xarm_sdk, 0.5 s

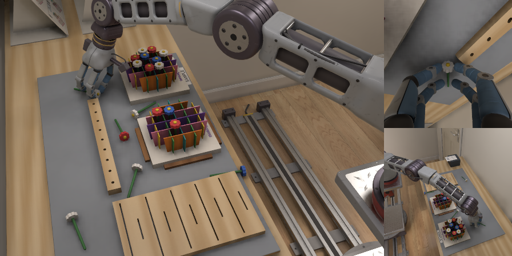R 837 -636 35, 34 -4 -94, 69 69 22, 21, tips 19 -18 147, 18 19 147, -18 15 146, -18 -15 146. Base. Camera 862 333 777, -23 -68 -70, -95 32 0
arm.set_servo_cartesian([836.7, -635.7, 34.9, 166.9, 15.6, 131.8])
arm.set_gripper_position(139)
arm.move_thumb(18.5, -17.6, 147.3)
arm.move_index(18.4, 19.1, 147.1)
arm.move_middle(-18.4, 14.6, 146.0)
arm.move_ring(-18.4, -14.6, 146.0)
base.move(0.0, 0.0, 0.0)

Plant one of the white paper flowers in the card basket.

arm.set_servo_cartesian([832.8, -631.2, 78.1, 166.7, 14.9, 131.2])
arm.set_gripper_position(33)
arm.move_thumb(18.5, -15.1, 146.5)
arm.move_index(18.4, 15.6, 146.4)
arm.move_middle(-18.4, 14.7, 145.9)
arm.move_ring(-18.4, -14.7, 145.9)
